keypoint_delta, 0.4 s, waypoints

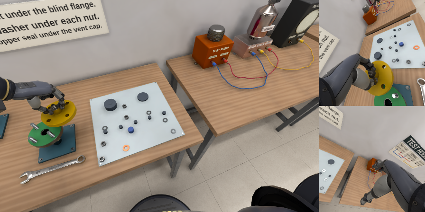R 215 94 397, 0 100 0, -17 0 99, 96, tips 15 -12 123, 21 106 124, 4 106 125, -13 107 122, -28 104 102. L -370 423 315, 0 100 1, -62 1 -79, 20, tips 14 -27 124, 24 -63 125, 6 -62 125, -10 -43 56, -22 -42 51. Camera 603, 0 79 61, 100 0 0

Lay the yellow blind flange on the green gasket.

R501500499500500500500499500 L437493458506499509491500486t503472490i498515494m499511494r500501500l500500500
